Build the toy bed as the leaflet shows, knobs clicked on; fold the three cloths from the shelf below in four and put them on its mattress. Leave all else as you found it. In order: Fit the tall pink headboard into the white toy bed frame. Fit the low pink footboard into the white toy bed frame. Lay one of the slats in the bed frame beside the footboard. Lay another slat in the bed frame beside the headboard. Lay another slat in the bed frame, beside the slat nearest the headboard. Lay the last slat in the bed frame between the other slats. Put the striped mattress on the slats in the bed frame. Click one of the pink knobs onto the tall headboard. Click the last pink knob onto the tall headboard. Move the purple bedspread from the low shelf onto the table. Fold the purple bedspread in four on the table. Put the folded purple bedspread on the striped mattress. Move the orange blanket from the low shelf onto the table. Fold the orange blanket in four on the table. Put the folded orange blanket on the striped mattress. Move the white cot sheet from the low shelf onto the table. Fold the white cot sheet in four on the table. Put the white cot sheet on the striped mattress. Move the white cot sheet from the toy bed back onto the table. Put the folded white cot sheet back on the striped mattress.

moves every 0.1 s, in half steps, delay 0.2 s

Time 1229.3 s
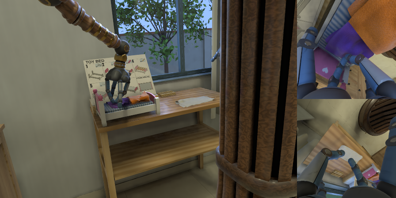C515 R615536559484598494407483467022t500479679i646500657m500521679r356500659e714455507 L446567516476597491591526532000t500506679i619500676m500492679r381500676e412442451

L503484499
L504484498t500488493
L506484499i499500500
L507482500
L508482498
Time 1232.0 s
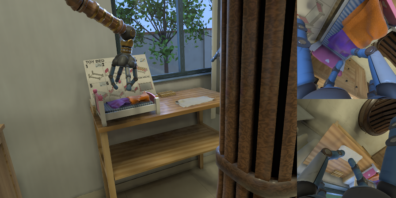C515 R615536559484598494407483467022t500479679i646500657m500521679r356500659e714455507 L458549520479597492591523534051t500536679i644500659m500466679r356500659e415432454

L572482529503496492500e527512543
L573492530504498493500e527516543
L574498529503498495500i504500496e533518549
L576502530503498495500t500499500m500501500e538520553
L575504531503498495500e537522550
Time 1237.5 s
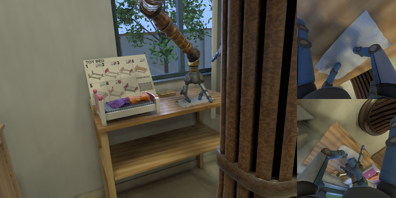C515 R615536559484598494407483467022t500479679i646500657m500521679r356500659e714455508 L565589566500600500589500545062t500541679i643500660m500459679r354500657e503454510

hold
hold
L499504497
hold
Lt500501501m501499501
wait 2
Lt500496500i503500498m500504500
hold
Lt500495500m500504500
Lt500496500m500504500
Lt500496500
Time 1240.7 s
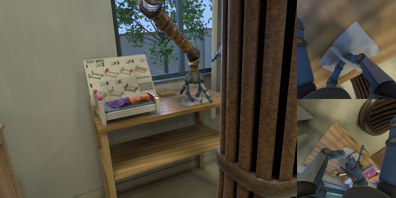C515 R615536559484598494407483467022t500479679i646500657m500521679r356500659e714455508 L565589566500600500589500545004t500508680i646500657m500485679r354500657e503454510

L498506496t500490495i492500506m500513493r507500506
L498504496t500490495i492500506r508500506
Li492500506r508500506
Li492500505r508500506
Li492500505r508500505
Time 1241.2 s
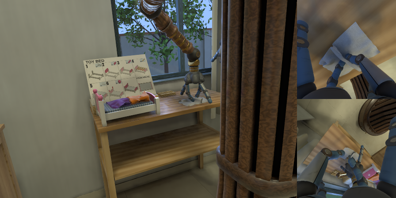C515 R615536559484598494407483467022t500479679i646500657m500521679r356500659e714455508 L565589566500600500589500545001t500507679i637500664m500486679r362500664e503454510

Li492500505r508500505
Li492500505r508500505
Li492500505r508500505
L498506496i491500504r509500505
Li492500504
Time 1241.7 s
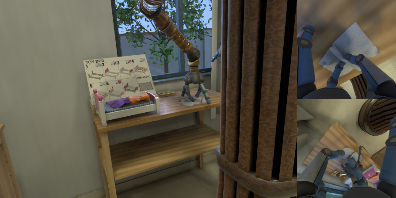C515 R615536559484598494407483467022t500479679i646500657m500521679r356500659e714455508 L565589566500600500589500545001t500507679i625500672m500486679r374500672e503454510

L498504496r504500502
Lr503500501
hold
Lr502500501
hold
Lr501500500
L498506496
hold
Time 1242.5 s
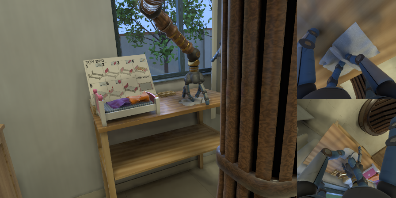C515 R615536559484598494407483467022t500479679i646500657m500521679r356500659e714455508 L565589566500600500589500545001t500507679i616500677m500486679r384500677e503454510

hold
L498504496
hold
hold
hold
hold
hold
L499506497
hold
L498504496
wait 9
L499502497t500489493m500516491r499500500
L499500497m500517490
L499496497
L499492497r501500500
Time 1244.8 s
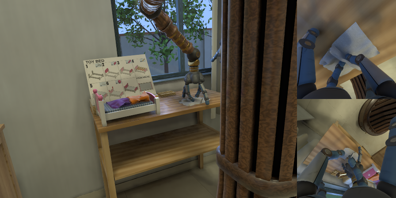C515 R615536559484598494407483467022t500479679i646500657m500521679r356500659e714455508 L565589566500600500589500545001t500506679i616500677m500486679r384500677e503454510

L499488497
L498486496
L498484496
L499482497
L498478499
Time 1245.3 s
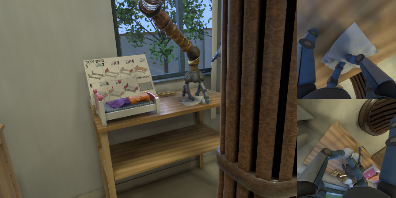C515 R615536559484598494407483467022t500479679i646500657m500521679r356500659e714455508 L565586565500600500589500545000t500506679i616500677m500486679r385500677e502453510

L498476499
L499476497
L499478497
L499476497e504490500
L499476497e506484499
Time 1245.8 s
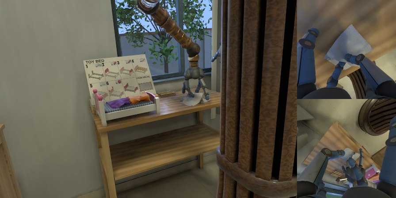C515 R615536559484598494407483467022t500479679i646500657m500521679r356500659e714455508 L565581565500600500589500545000t500506679i616500677m500486679r385500677e501449510

L499476497e504490500
L499478497
L498476499
L499476497
L499476497
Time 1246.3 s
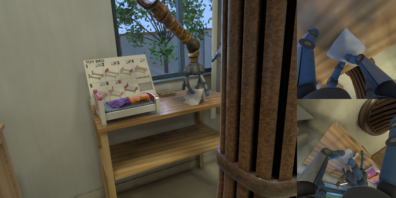C515 R615536559484598494407483467022t500479679i646500657m500521679r356500659e714454508 L565575566500600500589500545000t500506679i616500677m500486679r385500677e500444510

L499478497
L499478497
L498476496
L497474498
L498476499
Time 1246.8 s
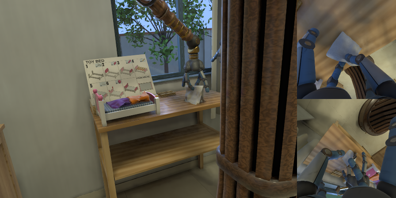C515 R615536559484598494407483467022t500479679i646500657m500521679r356500659e714454508 L565569565500600500589500545000t500506679i616500677m500486679r385500677e499440509

L499478497
L499478497e506490499
L499476497
L499476497
L499478497
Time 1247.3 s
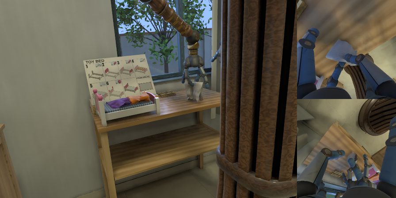C515 R615536560484598494407483467022t500479679i646500657m500521679r356500659e714455508 L565563566500600500589500545000t500506679i616500677m500486679r385500677e498436508

L499480497
L499482497
L498484499
L499486497
L499490497
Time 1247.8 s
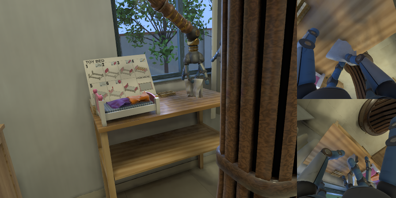C515 R615536559484598494407483467022t500479679i646500657m500521679r356500659e714455508 L565558566500600500589500545000t500506679i616500677m500486679r385500677e497433508

L499492497
hold
L498496496
hold
hold
hold
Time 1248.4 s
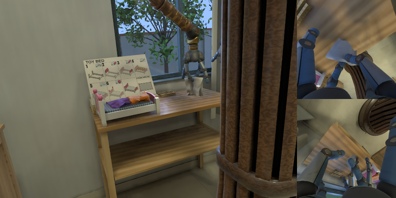C515 R615536559484598494407483467022t500479679i646500657m500521679r356500659e714455508 L565556565500600500589500545000t500506679i616500677m500486679r385500677e496431507

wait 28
L495494497
L492490495
L485486493500502500500
L480482490
L474476488e485480493
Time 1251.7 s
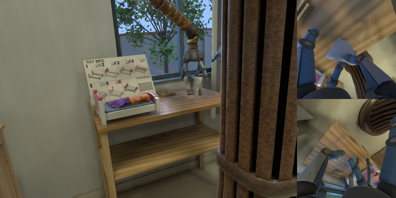C515 R615536560484598494407483467022t500479679i646500657m500521679r356500659e714455508 L564554565500600500589500545000t500506679i616500677m500486679r385500677e495430507

L473472487
L468468484500502500500
L463466484
L457462482
L454458480500502500500
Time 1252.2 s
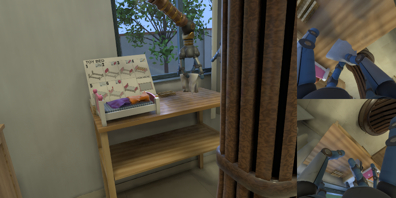C515 R615536559484598494407483467022t500479679i646500657m500521679r356500659e714455508 L557548562500600500590500543000t500506679i616500677m500486679r385500677e489423504

L450458478e448486481
L450462478e444494481
L447468478498502499500e452490479
L447472478e449494477
L446476477499502502500e442510479
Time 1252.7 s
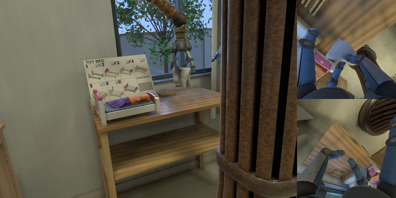C515 R615536559484598494407483467022t500479679i646500657m500521679r356500659e714455508 L544537557500600501591499542000t500506679i616500677m500486679r385500677e475416498

L444480476
L441486474498502503500
L439488473
L441490474e450512475
L439492473497500501500e446518473
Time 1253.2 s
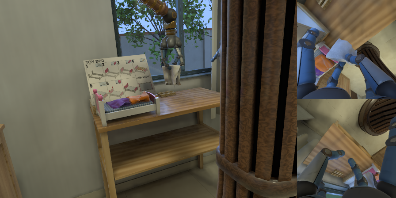C515 R615536559484598494407483467022t500479679i646500657m500521679r356500659e714455508 L528532551499600500591501540000t500506679i616500677m500486679r385500677e460413490

L436496473498502503500e455510474
L438494475
L441494474e450520470
L438494475499502502500e448522467
L436494473
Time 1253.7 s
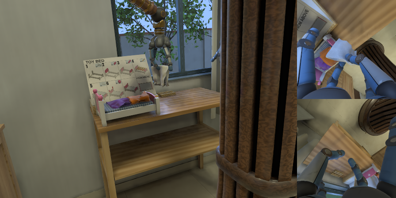C515 R615536560484598494407483466022t500479679i646500657m500521679r356500659e714455508 L511530545497600499592503539000t500506679i616500677m500486679r385500677e447413481

L438494475499500502500
L439494473498500503500
L439494473498502503500e462512466
L439494473e455526462
L438498475499502502500
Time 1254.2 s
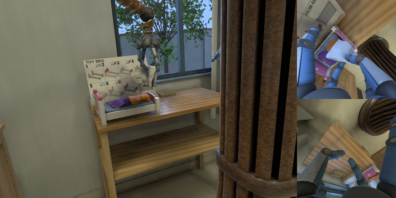C515 R615536559484598494407483467022t500479679i646500657m500521679r356500659e714455507 L494529538495600498592505538000t500506679i616500677m500486679r385500677e434414470

L436498473
L438498475498500503500
L440500476497502505500
L440502476e473514468
L438504475500500504500e464530463
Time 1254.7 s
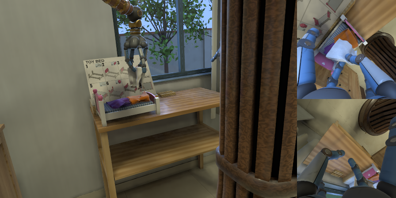C515 R615536559484598494407483466022t500479679i646500657m500521679r356500659e714455507 L477529531493600497593507537000t500506679i616500677m500486679r385500677e423416458

L436506473498500506500
L438508475
L438506475498502503500
L439506473498502506500e486498470
L441506474498502506500e489494472
